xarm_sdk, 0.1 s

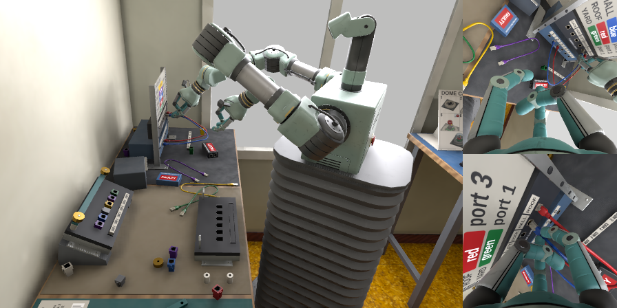R 740 -37 163, 58 35 -74, -62 -40 -68, 15, tips 0 27 100, 8 5 147, -9 5 147. L 466 51 217, 70 9 -71, 70 9 71, 30, tips 0 -28 102, 18 -11 147, -18 -10 146. Base. Camera -113 997 697, 41 -77 -48, -87 -49 5
right.set_servo_cartesian([740.5, -36.5, 162.7, -137.5, -1.0, -57.7])
right.set_gripper_position(92)
right.move_thumb(0.0, 27.4, 100.2)
right.move_index(8.1, 5.2, 147.0)
right.move_middle(-8.7, 5.0, 146.7)
left.set_servo_cartesian([465.6, 51.2, 216.5, 134.8, -0.1, 97.2])
left.set_gripper_position(181)
left.move_thumb(0.0, -27.9, 102.1)
left.move_index(18.0, -11.0, 146.8)
left.move_middle(-17.8, -10.0, 146.4)
base.move(0.0, 0.0, 0.0)

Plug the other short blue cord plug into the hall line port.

right.set_servo_cartesian([743.8, -33.8, 162.3, -137.1, -1.0, -57.7])
right.set_gripper_position(112)
right.move_thumb(0.0, 27.6, 99.4)
right.move_index(-12.0, 3.6, 136.5)
right.move_middle(11.5, 3.4, 136.1)
left.set_gripper_position(185)
left.move_thumb(0.0, -27.9, 101.5)
left.move_index(18.2, -11.0, 146.8)
left.move_middle(-17.9, -10.1, 146.4)
base.move(0.1, 0.1, 0.0)
